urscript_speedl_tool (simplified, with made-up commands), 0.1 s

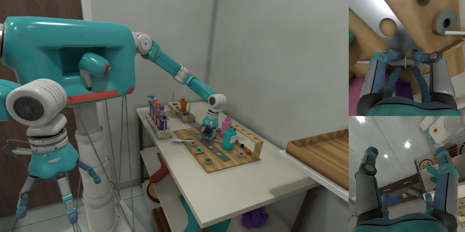R -227 328 308, 0 100 0, 75 0 66, 126, tips 0 -73 123, 72 0 123, 0 72 123, -72 0 123. L 198 507 906, -14 99 2, -82 -10 -57, 34, tips 0 23 123, 23 0 123, 0 -24 123, -24 0 123. Base. Camera 542, 2 40 92, 100 -4 0

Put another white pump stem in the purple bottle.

right: speedl(in_tool([0.000, 0.000, 0.000, 0.00, 0.00, 0.00]), a=5)
right: rq_move(0)
right: set_thumb([0.000, 0.000, 0.000])
right: set_index([0.000, 0.000, 0.000])
right: set_middle([0.000, 0.000, 0.000])
right: set_ring([0.000, 0.000, 0.000])
left: speedl(in_tool([0.000, 0.000, 0.000, 0.00, 0.00, 0.00]), a=5)
left: rq_move(201)
left: set_thumb([0.000, -0.011, 0.000])
left: set_index([-0.012, 0.000, 0.000])
left: set_middle([0.000, 0.015, 0.000])
left: set_ring([0.010, 0.000, 0.000])
set_base([0.000, 0.000, 0.00])
